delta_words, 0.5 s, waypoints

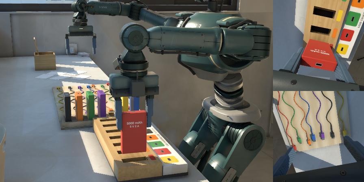R -257 244 1688, 2 99 -11, -96 -1 -27, 110. L -5 293 837, 1 100 0, 97 -1 24, 62. Base. Camera 431, 0 25 97, 100 -1 0

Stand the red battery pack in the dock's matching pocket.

R right 0 L right 2 down 3 near 11 ccw 3 close 10 B500500500
